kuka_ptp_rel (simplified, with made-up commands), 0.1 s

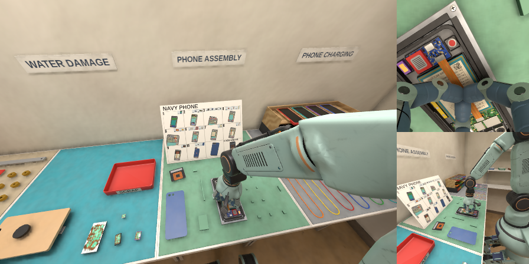R joints -9 -2 136 -3 36 -19, 285 47 16, 0 0 -100, 87 50 0, 0, tips 0 -8 133, 6 4 133, -7 4 133. Torso joints 169. Base. Camera 63 196 576, 76 -12 -64, -16 -99 0

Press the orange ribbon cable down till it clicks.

PTP_REL {A1 -0.03, A2 0.21, A3 0.07, A4 -0.03, A5 -0.27, A6 0.06}
SET_thumb({thumb_x 0.0, thumb_y 2.6, thumb_z -1.8})
SET_index({index_x -3.2, index_y -1.5, index_z -2.4})
SET_middle({middle_x 3.2, middle_y -2.1, middle_z -2.4})
